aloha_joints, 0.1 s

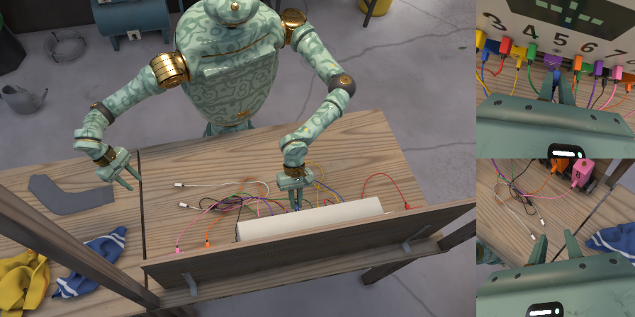R joints -19 54 60 119 136 -129 16, 319 -493 263, 42 30 -86, 57 -82 -1, 34. L joints 92 9 -91 79 78 -81 85, 613 -33 216, 56 -16 -81, -26 -97 1, 13. Torso joints 347. Base. Camera 933 -394 1320, -45 21 -87, 44 90 -1
[1.599, 0.156, -1.584, 1.382, 1.360, -1.406, 1.485, 0.12, -0.332, 0.934, 1.049, 2.071, 2.377, -2.256, 0.276, 0.31, 0.347, 0.000, 0.000, 0.000]

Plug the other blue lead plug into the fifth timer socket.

[1.598, 0.153, -1.582, 1.367, 1.361, -1.400, 1.471, 0.00, -0.332, 0.934, 1.049, 2.071, 2.377, -2.256, 0.276, 0.31, 0.347, 0.000, 0.000, 0.000]
